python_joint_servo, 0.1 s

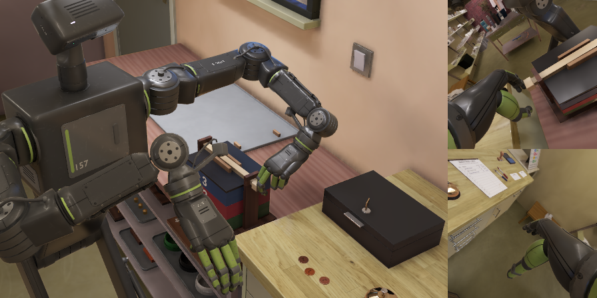R joints 93 18 -71 88 -122 96 -117, 560 -29 366, 0 0 -100, 100 0 0, 96, tips 15 -12 123, 21 106 124, 4 106 125, -13 107 122, -28 104 102. L joints 78 92 -92 100 129 -86 -93, 278 410 177, -16 -4 -99, 13 99 -6, 43, tips 16 -17 124, 23 -76 126, 6 -75 125, -10 -40 66, -21 -39 59. Torso joints 455. Base. Camera 1162 -530 1108, -64 55 -54, 65 76 0
right.servo_j([1.631, 0.314, -1.231, 1.541, -2.132, 1.673, -2.040])
right.gripper.move(0.096)
right.move_thumb(0.015, -0.012, 0.123)
right.move_index(0.021, 0.106, 0.124)
right.move_middle(0.004, 0.106, 0.125)
right.move_ring(-0.013, 0.107, 0.122)
right.move_little(-0.028, 0.104, 0.102)
left.servo_j([1.365, 1.603, -1.603, 1.737, 2.249, -1.505, -1.625])
left.gripper.move(0.043)
left.move_thumb(0.016, -0.017, 0.124)
left.move_index(0.023, -0.076, 0.126)
left.move_middle(0.006, -0.075, 0.125)
left.move_ring(-0.010, -0.040, 0.066)
left.move_little(-0.021, -0.039, 0.059)
torso.move(0.455)
base.move(0.000, 0.000, 0.000)

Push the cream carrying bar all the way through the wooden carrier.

left.servo_j([1.360, 1.620, -1.603, 1.753, 2.248, -1.503, -1.630])
